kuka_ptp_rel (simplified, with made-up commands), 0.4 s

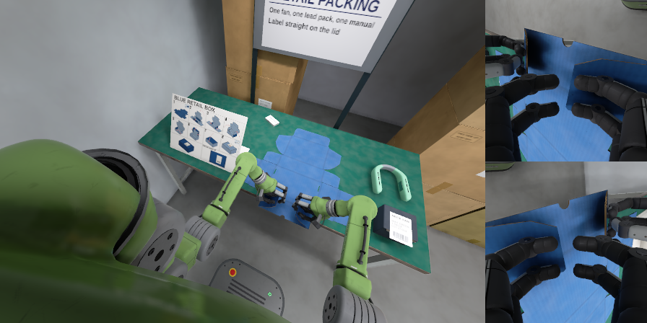R joints 3 -24 67 45 74 -107 -52, 459 -55 46, 2 64 -77, 14 76 64, 15, tips 18 -16 131, 18 15 130, -18 16 131, -18 -15 130. L joints -1 -16 46 64 76 -112 -43, 460 32 45, 2 -64 -77, -14 76 -64, 15, tips 18 16 130, 18 -15 131, -18 -15 131, -18 15 130. Torso joints 758. Base. Camera 97 32 795, 52 26 -81, 44 -90 0

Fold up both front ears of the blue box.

R: PTP_REL {A1 -0.51, A2 -0.45, A3 -0.61, A4 0.76, A5 -1.07, A6 1.85, A7 -0.72}
R: GRIP(15.1)
L: PTP_REL {A1 -0.31, A2 -0.37, A3 -0.61, A4 0.56, A5 -0.81, A6 1.83, A7 -0.97}
L: GRIP(15.0)
